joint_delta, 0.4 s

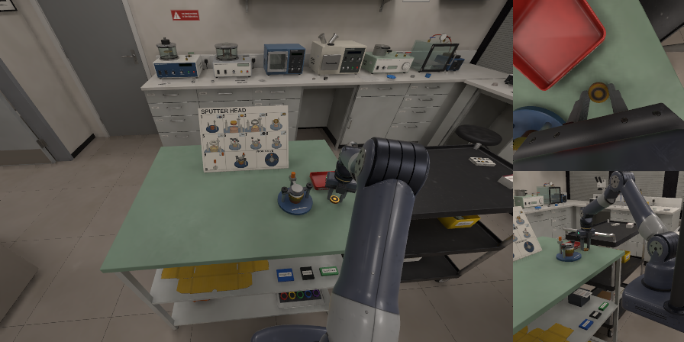R joints 15 52 65 0 59 0, 611 -146 17, 7 -2 -100, -26 -97 0, 37. Torso joints 474. Base. Head 3 40. Camera 26 157 649, 76 3 -65, 4 -100 0

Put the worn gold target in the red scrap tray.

R495492449500560503492 B500500500
